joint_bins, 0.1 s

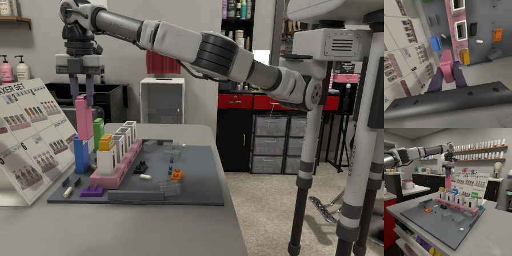R joints -41 106 82 63 79 104 67, 855 86 235, 0 0 -100, -100 2 0, 25. Torso joints 580. Base. Camera 589 871 379, -3 -96 -26, -100 3 2

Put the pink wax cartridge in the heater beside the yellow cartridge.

125 130 124 141 123 130 117 34 128 128 128 128
